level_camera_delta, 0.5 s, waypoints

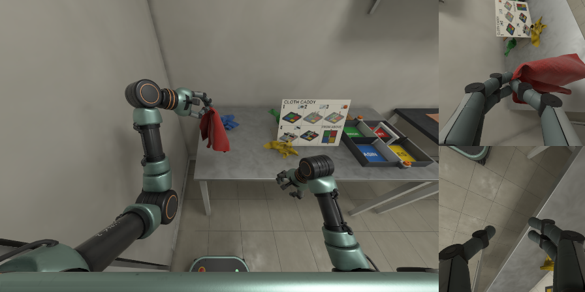R 302 619 295, 0 98 18, -50 -15 85, 50, tips 0 -34 145, 12 33 147, -12 33 147. L -47 321 483, 64 52 56, -13 80 -59, 0, tips 0 6 145, 12 -6 148, -12 -6 145. Base. Head 0 49. Camera 1551, 0 75 66, 100 0 0

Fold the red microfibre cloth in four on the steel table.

R500500500t500500500i500500500m500500500 L501493500503499498500t500479488i500521489m500515493 B500500500
